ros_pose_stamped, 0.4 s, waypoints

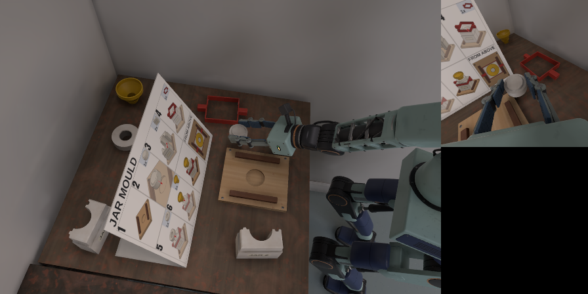R 585 50 91, 85 -7 -52, -9 -100 -1, 54. Base. Camera 453 578 893, 18 -48 -86, -91 -41 4
pose: {position: {x: 0.5853, y: 0.0504, z: 0.0911}, orientation: {x: 0.872, y: -0.044, z: 0.487, w: 0.018}}
gripper: {position: 0.0541}
base: {forward: 0.0000, left: 0.0000, turn_left: 0.000}

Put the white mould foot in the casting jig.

pose: {position: {x: 0.5140, y: 0.1071, z: 0.0788}, orientation: {x: 0.868, y: -0.096, z: 0.485, w: 0.050}}
gripper: {position: 0.0448}
base: {forward: -0.0002, left: 0.0000, turn_left: 0.000}
